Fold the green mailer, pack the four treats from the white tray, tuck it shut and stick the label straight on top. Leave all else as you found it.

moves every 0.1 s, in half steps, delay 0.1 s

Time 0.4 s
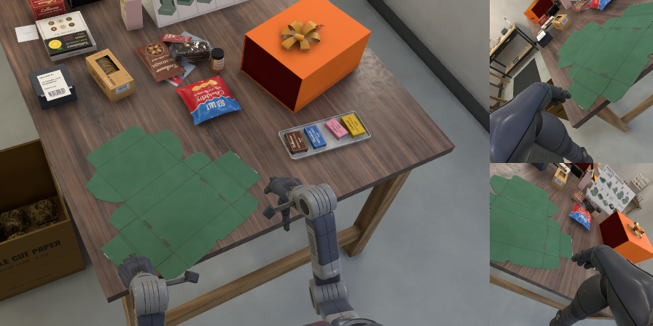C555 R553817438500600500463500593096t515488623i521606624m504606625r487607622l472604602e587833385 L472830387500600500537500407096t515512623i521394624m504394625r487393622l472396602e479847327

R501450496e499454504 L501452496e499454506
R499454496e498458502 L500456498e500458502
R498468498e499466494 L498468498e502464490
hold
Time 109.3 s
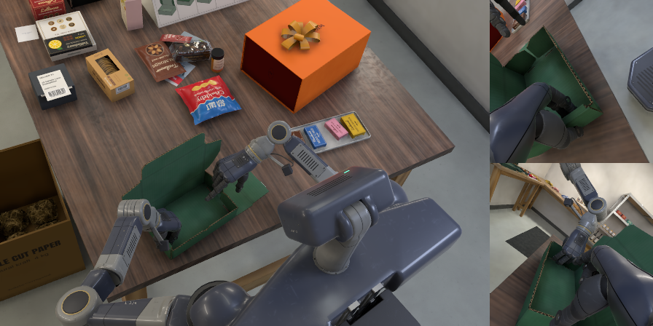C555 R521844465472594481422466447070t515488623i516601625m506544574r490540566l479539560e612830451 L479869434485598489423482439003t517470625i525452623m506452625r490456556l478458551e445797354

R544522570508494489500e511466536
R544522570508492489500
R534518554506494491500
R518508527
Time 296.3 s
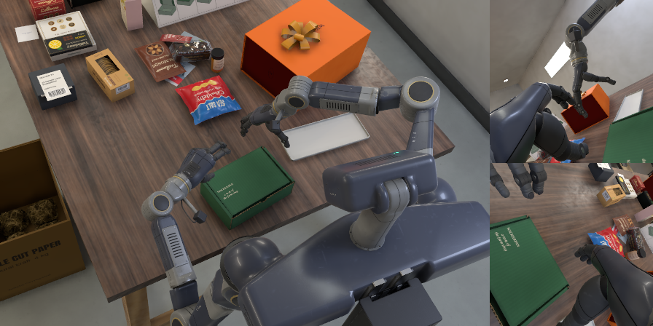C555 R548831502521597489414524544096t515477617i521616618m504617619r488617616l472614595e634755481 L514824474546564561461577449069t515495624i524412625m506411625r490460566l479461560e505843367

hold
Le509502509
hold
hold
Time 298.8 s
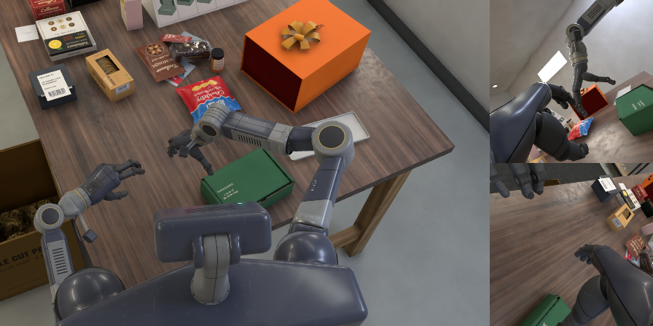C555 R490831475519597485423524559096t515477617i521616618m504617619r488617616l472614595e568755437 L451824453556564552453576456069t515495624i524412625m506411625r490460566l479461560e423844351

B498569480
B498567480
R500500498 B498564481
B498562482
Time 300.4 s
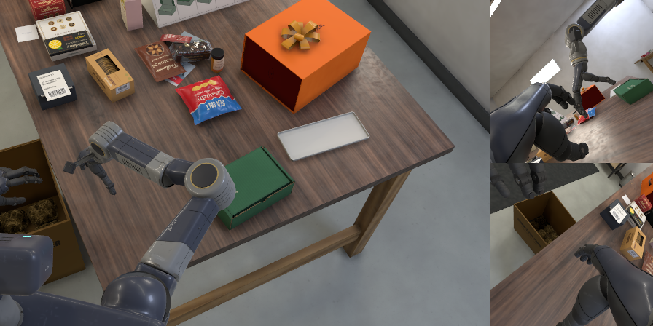C555 R432831460516597482434524571096t515477617i521616618m504617619r488617616l472614595e507755410 L391824445564564542446577465069t515495624i524412625m506411625r490460566l479461560e350844349

B507507497
B517514494
B528523490
B536530487
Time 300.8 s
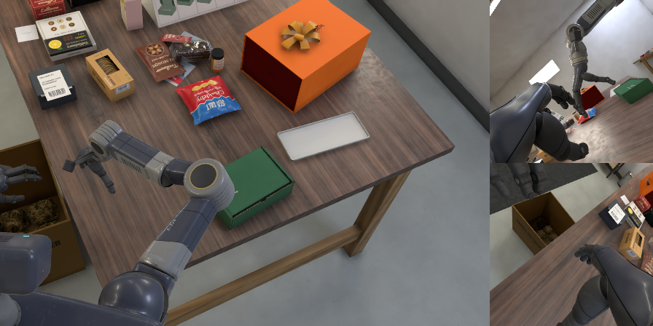C555 R432830463515597482435523572096t515477617i521616618m504617619r488617616l472614595e502755415 L390823449564565541445576466069t515495624i524412625m506411625r490460566l479461560e345844356

B542535484
B546538482
B548539482
B547539482
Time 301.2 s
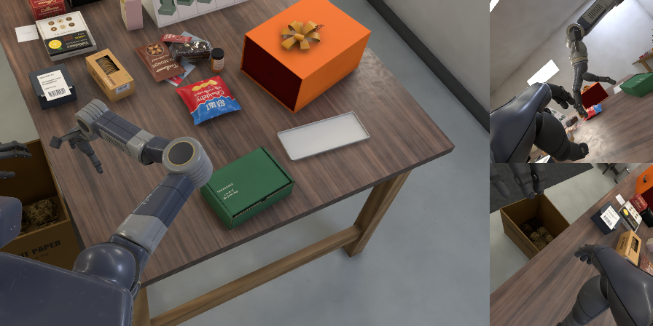C555 R422831480515597481438524574096t515477617i521616618m504617619r488617616l472614595e493755426 L379824467566564538444577468069t515495624i524412625m506411625r490460566l479461560e333844373

B544536483
B539532485
B532526489
B523519492
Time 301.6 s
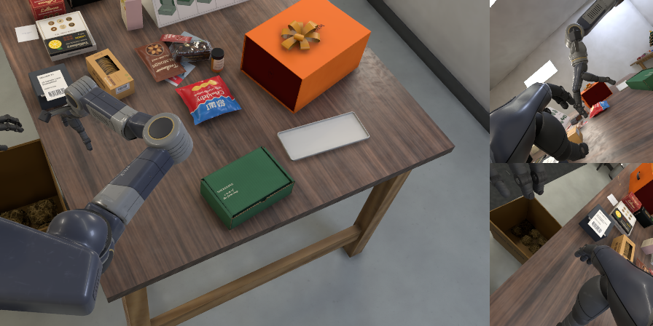C555 R412831500514597480442524578096t515477617i521616618m504617619r488617616l472614595e480755443 L369824490568564534443577471069t515495624i524412625m506411625r490460566l479461560e318844399

B513511495
hold
L506496491
hold
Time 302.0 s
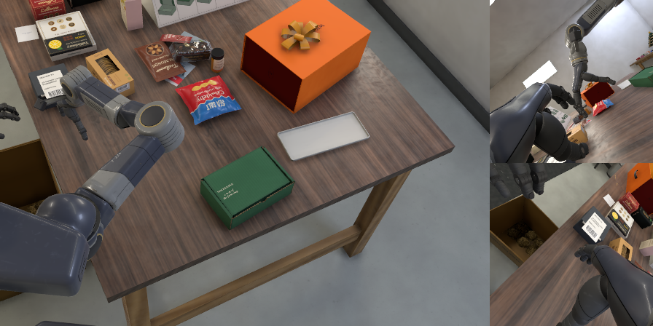C555 R410831504514597480443524578096t515477617i521616618m504617619r488617616l472614595e478754446 L367824495569564533442577472069t515495624i524412625m506411625r490460566l479461560e315844403

hold
hold
hold
hold
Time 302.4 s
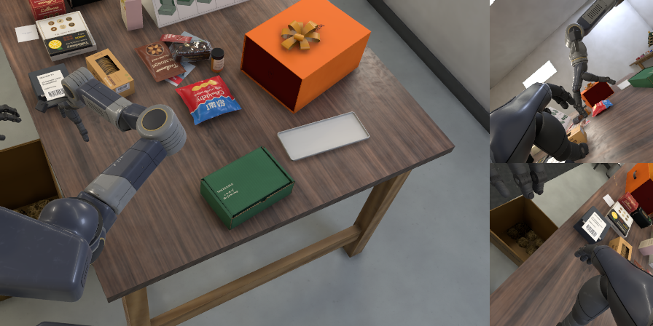C555 R411831504514597480443524578096t515477617i521616618m504617619r488617616l472614595e478755446 L368824494569564534442576472069t515495624i524412625m506411625r490460566l479461560e315844404

hold
hold
hold
Rt500505503i500496503m500495503r500495503l500495504 L509508536498488490500t500491500i500508500m500508500
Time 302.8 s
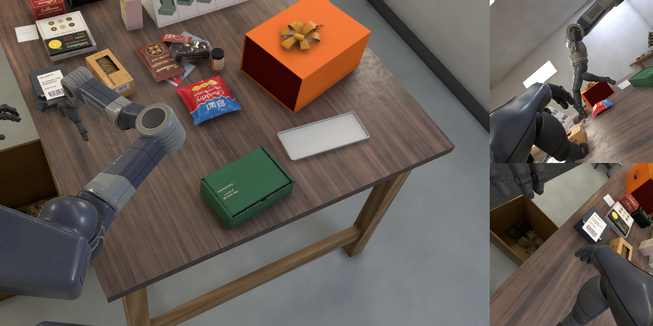C555 R411831504514597480443524579096t515477617i521616618m504617619r488617616l472614595e478755446 L368824494569564534442577472069t515495624i524412625m506411625r490460566l479461560e315844404

L519516572494474477500t500487500i500512500m500512500
Ri500496503m500495503r500495503l500495503 L523518585492470472500t500487500i500512500m500512500
Rt501505503i500494504m500495503r500495503l500493505 L523518585492468474500t500489500i500512500m500512500
Rt501506503i500494503m500496503r500495503l500494504 L523516583494468475500t500491500i500510500m500511500
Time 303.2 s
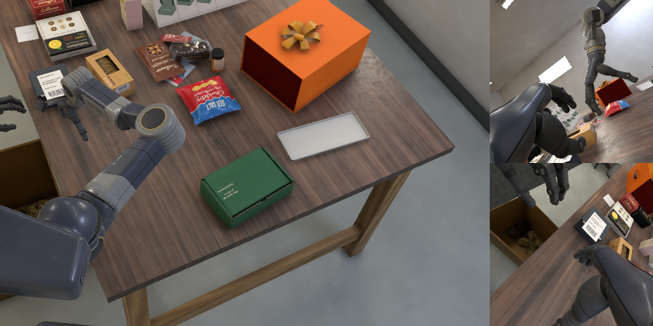C555 R411831504514597480443524579096t515482620i521612621m504611622r488612619l472608600e478755446 L371827510572555543460582460044t515483624i524424625m506424625r490460566l479461560e317844407

Rt500506502i500493503m500495502r500495502l500496503 L524516581494468473500t500492500i500505500m500505500
Rt500507502i500495502m500495501r500494501l500497502 L522520580494466471500t500498500i500503500m500504500
Rm500495500r500495500l500497502 L520530576494468473500t500497500i500502500
Rt500502501i500498501m500494500r500495500l500496502 L516554555495478483500t501495499i500505499m500504499l500500499
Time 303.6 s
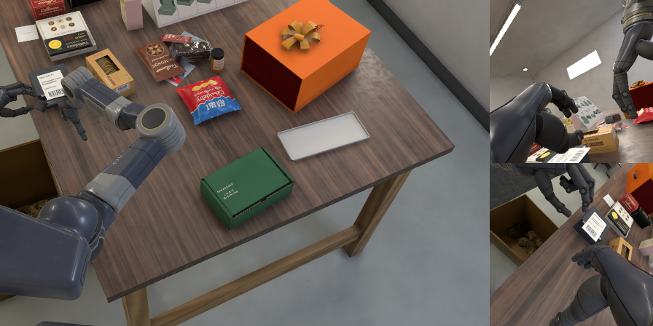C555 R411831504514597480443524579096t515490623i521604625m504605625r488605621l472602603e478755446 L376830528570543557488585449028t515475624i524432626m506432625r490460566l479461560e322843414

Ri500494500m500494500r500495500 L509570532497488491500t500498500i500501500m500501500l501500500
Rt500506500i500495500m500494500r500494500l500498501 L504548513
Rt500506501i500495500m500494501r500494500l500503499
Rt500505500i500495500m500494500r500494500 Lm500499500
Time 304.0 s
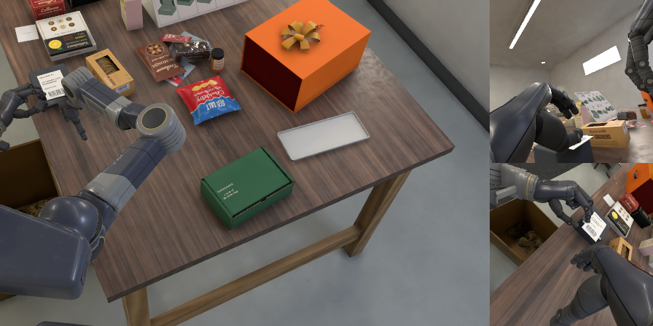C555 R411831504514597480443524578089t515494624i521598625m504598625r488598621l472599605e478755446 L378841535568540561497585447024t515473624i524434625m506434625r490460566l479461560e327843416

Rt500505500i500494500m500495500r500494500l501497501
Rm500495500r500494500
Rt500505500i501495500m500495500r500495500l500495502
Rt500505500i501495500m500495500r500495500l499494502
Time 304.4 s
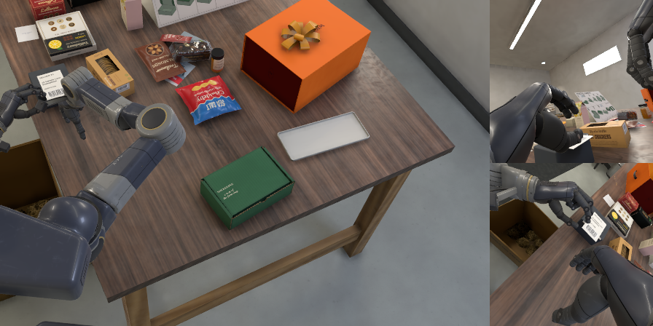C555 R411831504514597480443524579076t515500624i521592625m504591625r488590621l473594607e478755446 L378841535568540561497585447025t515473624i524434625m507433625r490460566l479461560e327843416

R498500500t500505500i500494500m500495500r500495500l499494501 L498498500
Rt500504500i500495500m500495500r500495500l499496500
Rt500504500i500494500m500495500r499495500l499500499
Rt500504500i500495500m500495500r499495500l499502499
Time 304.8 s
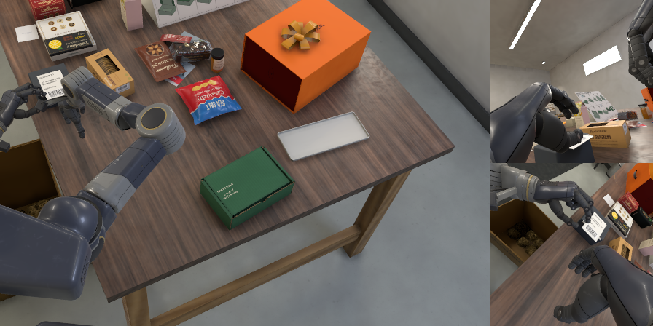C555 R411831504514597480443524578064t515506624i521585625m504584625r488584621l473583611e478755446 L378841535568540561497585447025t515473624i524434625m507433625r490460566l479461560e327843416

Rt500505500i500495500m500495500r500495500l499503498
Rt500505500i500495500m500495500r500495500l499503498
Rt500505500i500495500m500495500r500495500l499504498
Rt500505500i500495500m500495500r500495500l499508498
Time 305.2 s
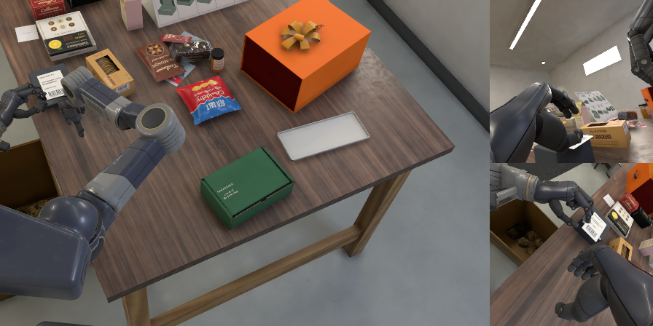C555 R411831504514597480443524579052t515511624i521578625m504578625r487578621l473582611e478755446 L378841535568540561497585447025t515473624i524434625m507433625r490460566l479461560e327843416

Rt500505500i500495500m500495500r500495500
Rt500505500i500495500m500495500r500495500
R503498496t500505500i500495500m500495500r500495500 L500502500
R514496498496504497500t500505500i500495500m500495500r500495500 L504520511
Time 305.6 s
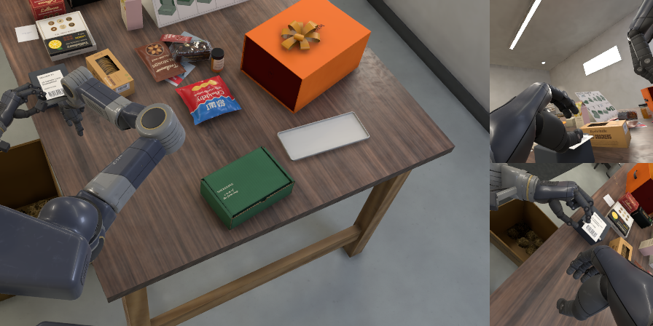C555 R411831504514597480443524579040t515517624i521572625m504572625r487571621l472590609e478755446 L378841535568540561497585447025t515473624i524434625m507433625r490460566l479461560e327843416

R527492498491510494500t500505500i500495500m500495500r500495500 L511538522
R533492499489512492500t499504500i500495500m500495500r500495500 L514546527
R535492499491512493500t499504500i500495500m500495500r500495500 L513544530
R535492499491512494500t500505500i500495500m500495500r500495500 L512536538
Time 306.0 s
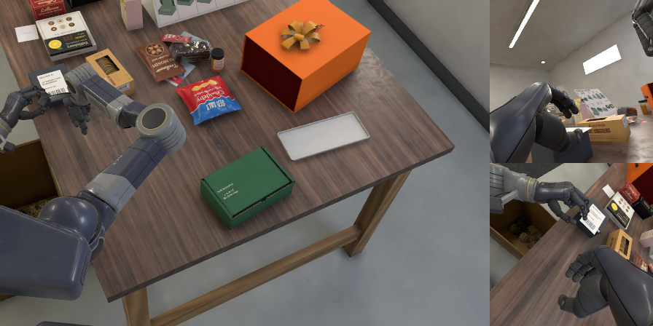C555 R416830504516595473450531580028t515523625i521566625m504565625r487565621l472590609e478754445 L380850540568540561497585447025t515473624i524434625m507433625r490460566l479461560e331840423

R533492497491510494500t500505500i500495500m500495500r500495500e498492500 L512524542500498500500
R521494497495506495500t500505500i500495500m500495500r500495500 L508512538
Rt500505500i500495500m500495500r500495500 L506504529e523472544
Rt500505500i500495500m500495500r500495500 L504500515e518484527
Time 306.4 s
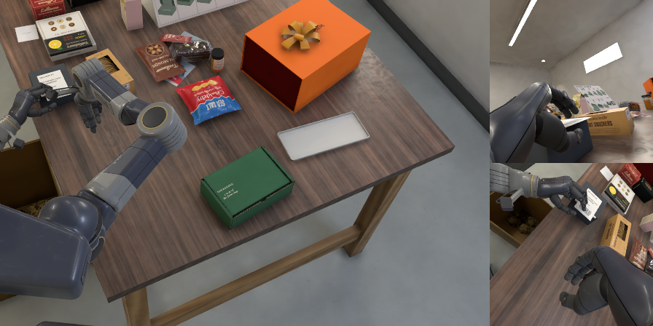C555 R422829504518593467456537582016t515528625i521559625m504559625r487559622l472590609e479752445 L383855549568540562498585447025t515473624i524434625m507433625r490460566l479461560e335833434

R498498498500500500500t500505500i500495500m500495500r500495500 Le508492511
Rt500505500i500494500m500495500r500495500
Rt500505500i500495500m500495500r500496500
Rt500505500 L498498498
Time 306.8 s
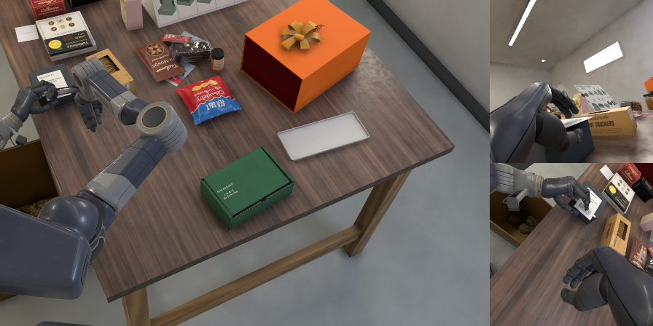C555 R422829504518593467456537582004t515534625i521553626m504553626r488553622l472590609e479752445 L383855551568540562498585447025t515473624i524434625m507433625r490460566l479461560e336833435

Rt500505500
Rt500505500 Lt500495500i500505500m500505500
Rt500505500
Rt501511496i499494497m500497498 Lt500495500i500506500m500505500
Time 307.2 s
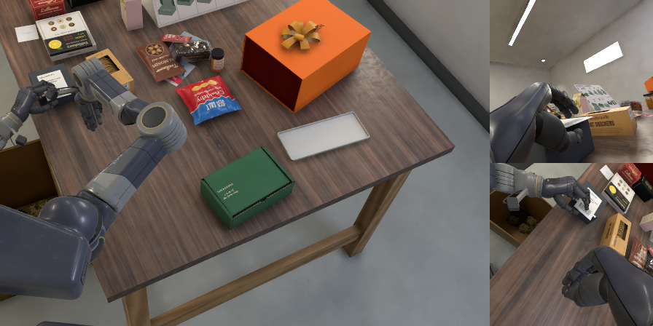C555 R422829504518593467456537582000t515540625i521551626m504550626r488551622l472590609e478752445 L383855551568540562498585447020t515471624i524436626m507435625r490460566l479461560e336833435

R499498496t502522490i499487495m500494497l501499500 Lt500496500i500506500m500505500
Rt505534480i498479490m501490495l501498501 Lt500496500i500506500m500505500
Rt506537476i497476487m501490494 Lt500496500i500506500m500505500
Rt506535478i497477488l500498501 Lt500496500i500506500m500505500
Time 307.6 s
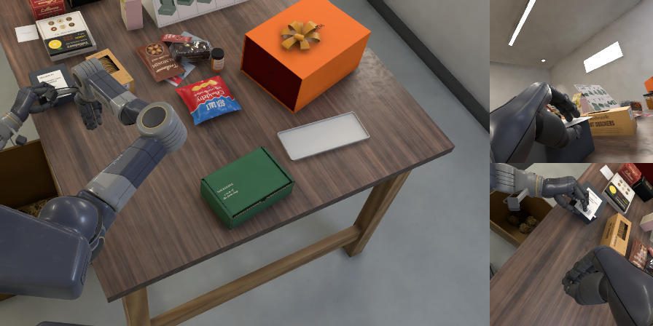C555 R422829504518593467456537582000t515546622i522551626m505549625r488551622l472589609e479752445 L383855551568540562498585447008t515465624i524443626m507442625r490460566l479461560e336833435

Rt506533479 Lt500496500i500506500m500501500
Rl500499500
Rl501500500 Lt500494498i499503498m499505498l500500499
Lt501488495i498505497m499509496r500500497l500500498
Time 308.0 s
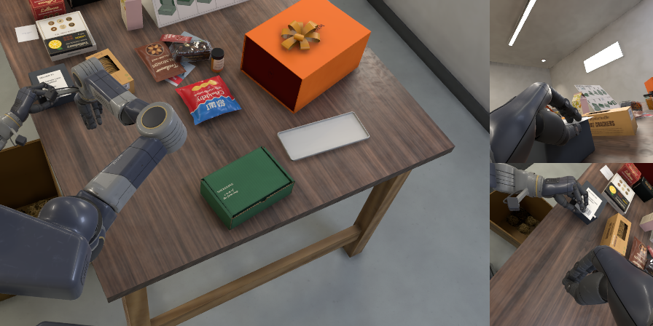C555 R422829504518593467456537582000t514547622i521551626m506549624r488551621l472586610e479752445 L383855551568540562498585447002t515462625i524449626m507442626r490460566l479461560e336833435

Lt502483493i498507496m499512495l500500497
Lr500500497
Li498508497r500500497l501500497
L499478494r500500497
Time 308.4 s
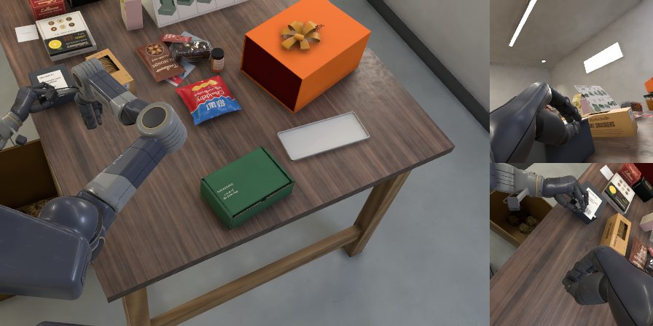C555 R422829504518593467456537582000t514547622i521551626m506549624r488551622l472588610e479752445 L383854551568540562498585448000t515460623i524450625m506443626r490460563l479461557e336833435

L500436488r500500497l501499498
L501406470498504500500m499507496r500500497l500500498
L502402446500512500500t501492497i498505498m500503498l500500498
L506416426500516500500t501491497i498506497r500499498l500500498
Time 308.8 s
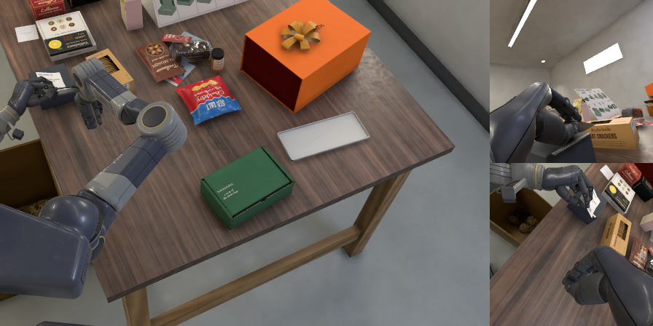C555 R422829504518593467456537582000t514547622i521551626m506549624r488551622l472588610e479752445 L384840547569541560497584447000t515459623i524450625m506447624r491461559l479460554e331838427

L507432414500518500500t502489496i498507497m500505498
L509454404500520498500t502487495i498508496m499506497l500499499e468520446
L510474398500522498500t502486495r499499499
L513490393500524498500i498509497m499507497l500499499
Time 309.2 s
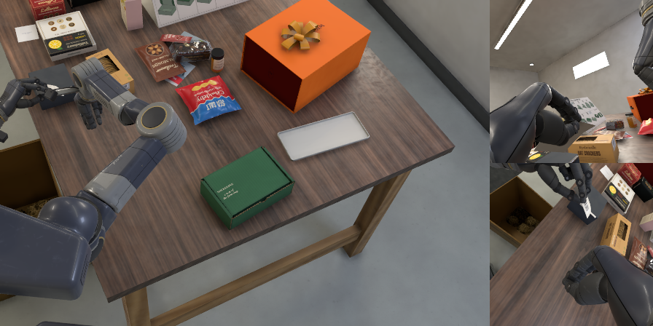C555 R422829504518593467456537582000t514547622i521551626m506549624r488551622l472588610e479752445 L385829530575541552490584447000t515459623i523450625m506447625r491460558l479460552e325842417

L513496391500524500500r500499499l500499499
L511498390500524500500
L511500390500524500500
L509500416500520500500i497508496r499498499
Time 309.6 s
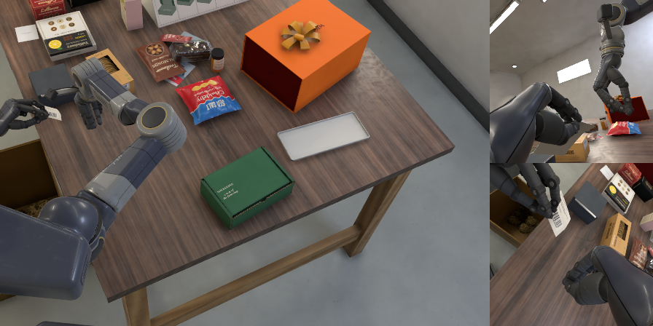C555 R422829504518593467456537582000t514547622i521551626m506549624r488551622l472588610e478752445 L388827504583541537481584450000t514459623i524450625m505447625r490459556l478459551e328846398

L502500460
L500500490
Lt502488496i498507497m500505497
Lt502491497i499506498m501504498
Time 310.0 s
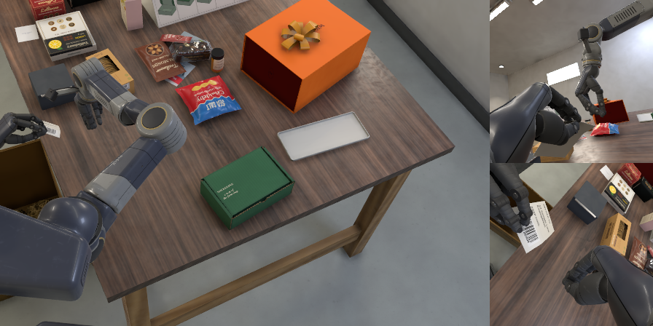C555 R422829504518593467456537582000t514547622i521551626m506549624r488551622l472588610e478752445 L389827496585541532478584451000t514459623i523450625m505447625r490457556l478458551e329847395

B498498501
Li499507497m500504498 B491492504
B480484509
B470476514
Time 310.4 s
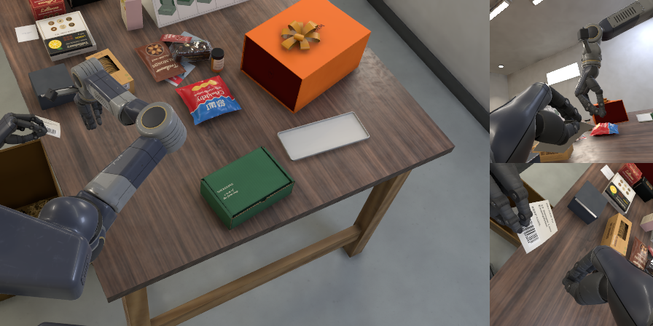C555 R422829503518593467455537581000t514547622i521551626m506549624r488551622l472588610e479752444 L389828495586541532478584451000t515459623i524450625m507447625r490457556l478458551e330847393

B462469517
B456464519
B452461521
B452461522
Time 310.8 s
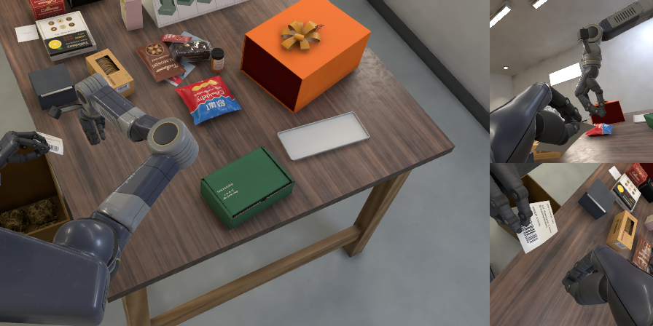C555 R429828485520593469451537579000t514547622i521551626m506549624r488551622l472588610e490752428 L396827475584541537481585450000t515459623i524450625m506447625r490457556l478458551e345847367

B453462522
B457464520
B462469517
B470475514
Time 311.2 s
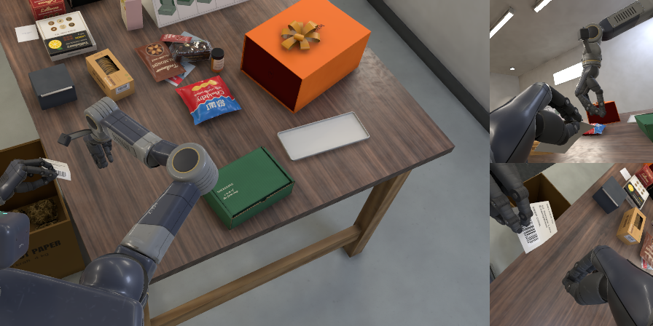C555 R436828467521593470446537576000t514547622i521551626m506549624r488551622l472588610e501752415 L405827455581541542484584449000t515459623i524450625m506447625r490457556l478458551e359847346

B479483510
L494502501 B489491505
B497497502
L493502503500500498500 B500495502
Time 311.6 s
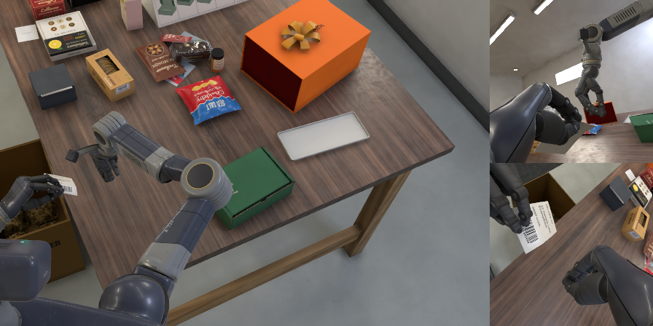C555 R440828460522593471444537574000t514547622i521551626m506549624r488551622l472588610e504753411 L409827447580541544485584449000t515459623i524450625m506447625r490457556l478458551e364847339

B500490504
B498484506
B498478508
B497473510
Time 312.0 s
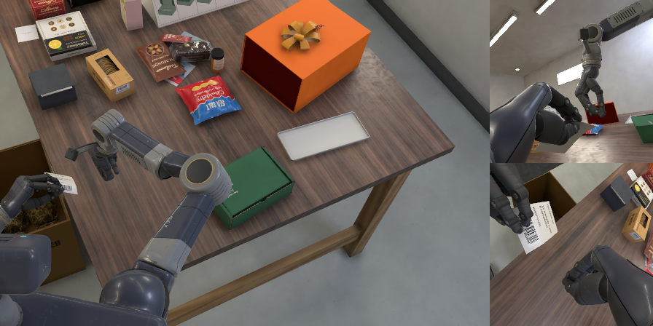C555 R442829461523593471443537573000t514547622i521551626m506549624r488551622l472588610e509752412 L411828448580540545487585448000t515459623i524450625m506447625r490457556l478458551e370847337

B497469512
B497464513
B498459515
B497455517
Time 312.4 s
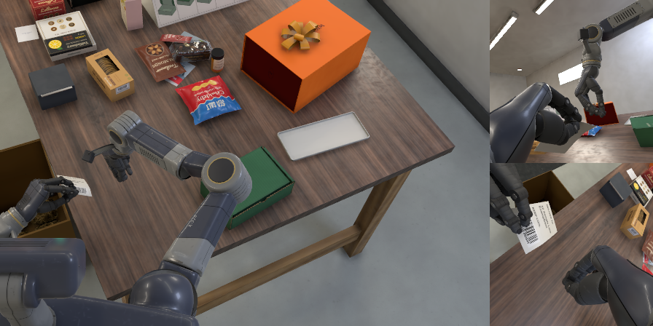C555 R451828461524593472440537571000t514547622i521551626m506549624r488551622l472588610e521752416 L421827447578540548488585448000t515459623i524450625m506447625r490457556l478458551e385847336

B496452519
B496448520
B496444521
B496441523
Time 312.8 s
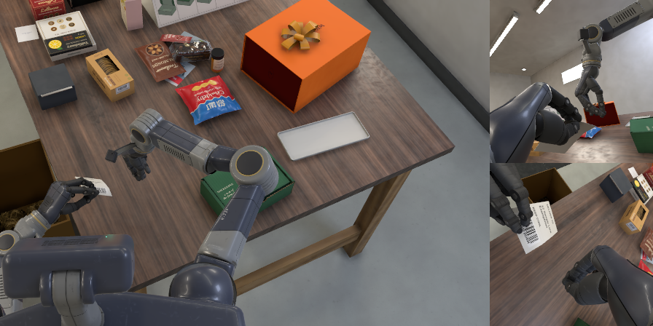C555 R465828463526593473436537568000t514547622i521551626m506549624r488551622l472588610e538752422 L436827447575540553491585448000t515459623i524450625m506447625r490457556l478458551e407847334

B496438524
B496436524
B496434525
B495432526
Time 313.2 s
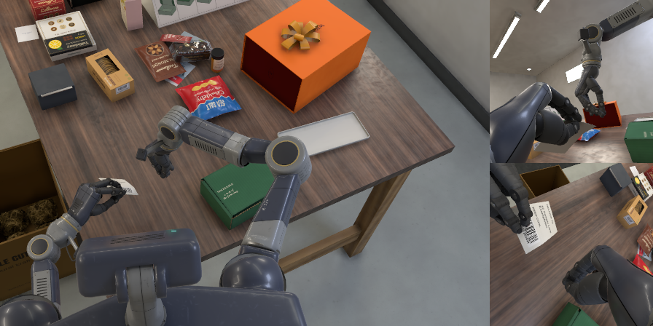C555 R482829467527593475432537563000t514547622i521551626m506549624r488551622l472588610e557752431 L454827449571540558495585447000t515459623i524450625m506447625r490457556l478458551e433847334

B495431526
B495431526
B496430527
B496430527
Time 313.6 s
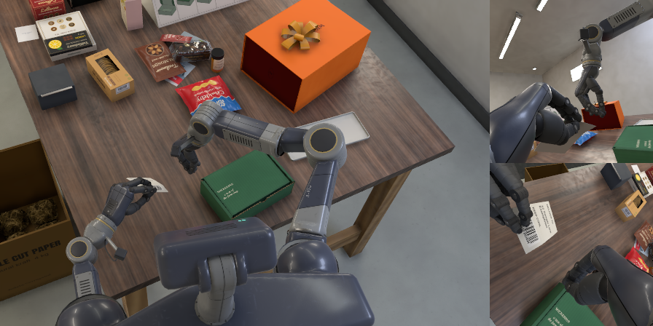C555 R501828472529593477427537557000t514547622i521551626m506549624r488551622l472588610e579752442 L474827451566540563499585447000t515459623i524450625m506447625r490457556l478458551e463847335

B496431527
B495432526
B495433525
B496434525
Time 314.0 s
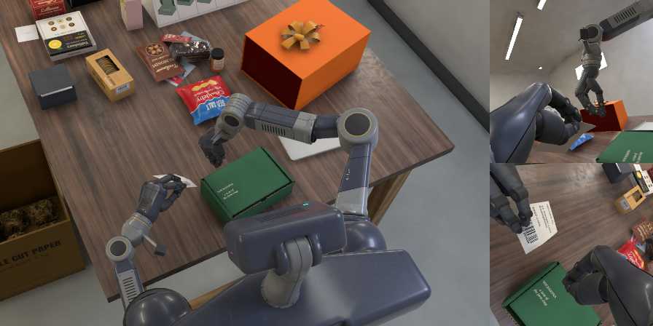C555 R516829478531593479423537552000t514547622i521551626m506549624r488551622l472588610e593752452 L491828456561541568503585447000t515459623i524450625m506447625r490457556l478458551e484847338

B496436524
B496439523
L498500498 B496442522
B496445521
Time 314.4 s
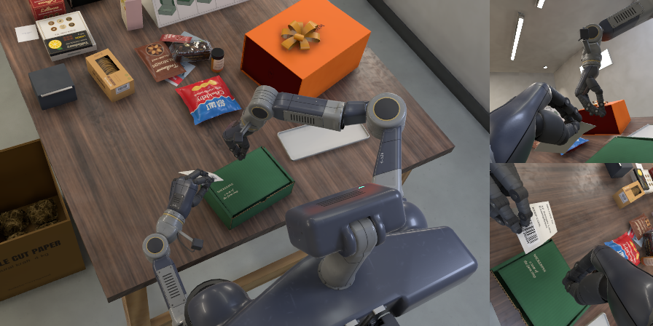C555 R534829487532593482419537545000t514547622i521551626m506549624r488551622l472588610e615752469 L511827462555541573507585447000t515459623i524450625m506447625r490457556l478458551e517847345

B496449520
B496453518
B497457517
B497461515
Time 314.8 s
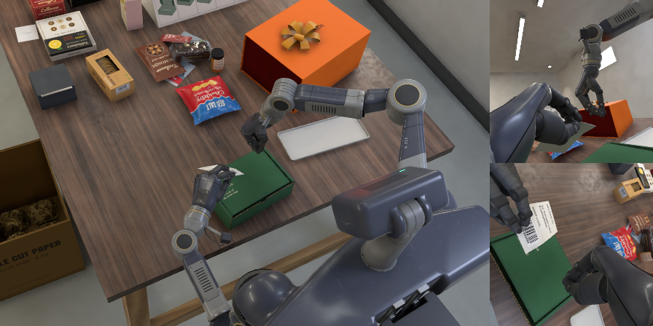C555 R546829493533593484416537540000t514547622i521551626m506549624r488551622l472588610e628752479 L525827467551541576510585448000t515459623i524450625m506447625r490457556l478458551e537847351

B497465513
B498470511
B498475510
B498480508
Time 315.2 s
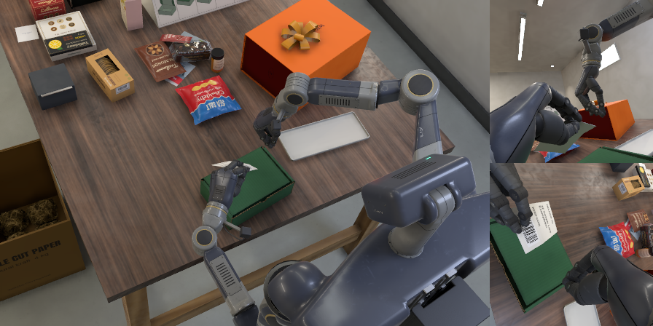C555 R554829498534593485415537537000t514547622i521551626m506549624r488551622l472588610e635752487 L533827472548541578512585448000t515459623i524450625m506447625r490457556l478458551e549847355

B499486506
B500491503
hold
hold
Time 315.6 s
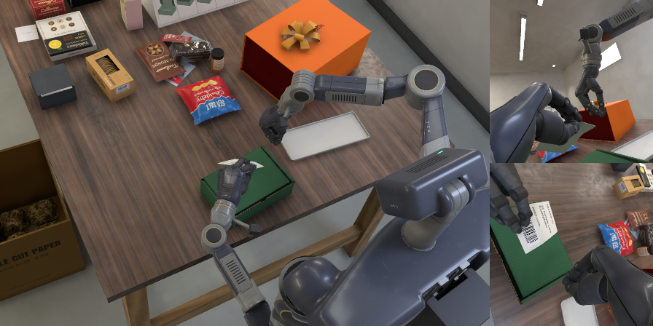C555 R557829500534593486414537536000t514547622i521551626m506549624r488551622l472588610e638752489 L537827473547541578513585448000t515459623i524450625m506447625r490457556l478458551e553847357

hold
hold
hold
hold
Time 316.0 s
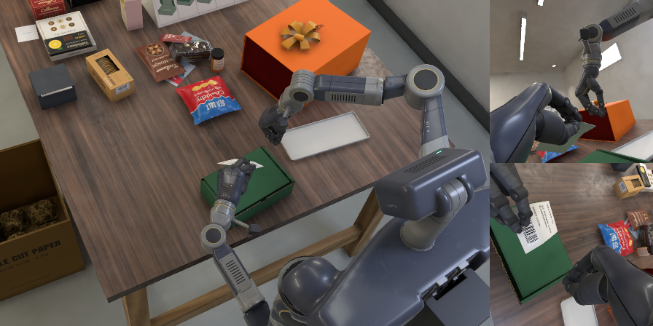C555 R557829500534593486414537536000t514547622i521551626m506549624r488551622l472588610e638752489 L536827473547540578513585448000t515459623i524450625m506447625r490457556l478458551e553847357

R499512504502496502500 L512532512500498500500
R495526507501494504500 L521562522
R494534511501494506500 L521570509
R494534511503494507500 L516560488
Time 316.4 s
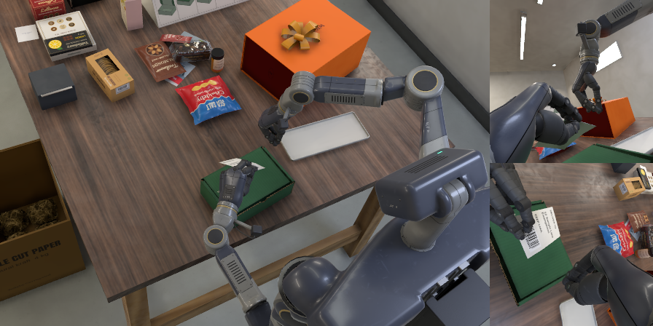C555 R556832501533594487413535534000t514547622i521551626m506549624r488551622l472588610e638756490 L539836476546540579514585448000t515459623i524450625m506447625r490457556l478458551e554847356

R496532510503492505500 L515548480t503491496
R497528508501492504500 L511534481
R497516504501496504500 L506516489
R500504500 L503504496
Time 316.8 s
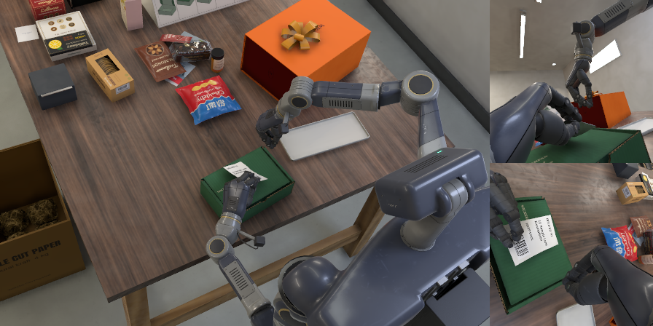C555 R555839504530595490410531529000t514547622i521551626m506549624r488551622l472588610e638761491 L541846473546540579514585449000t515460623i524450625m506447625r490457556l478458551e558847354

hold
hold
hold
hold
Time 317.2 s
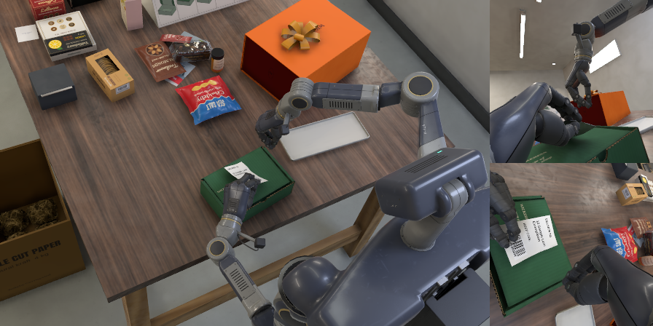C555 R555839504529595490410531530000t514547622i521551626m506549624r488551622l472588610e638761491 L542846473546540579514585448000t515460623i524450625m506447625r490457556l478458551e558847354

hold
hold
hold
R501498496 L509500506500502500500
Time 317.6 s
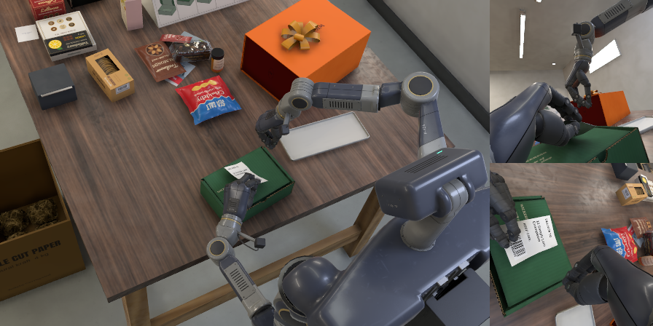C555 R555839504529595490410531530000t514547622i521551626m506549624r488551622l472588610e638761491 L542846473546540579514585448000t515460623i524450625m506447625r490457556l478458551e558847354

L519500511500504500500
R500498498 L515498508
hold
hold
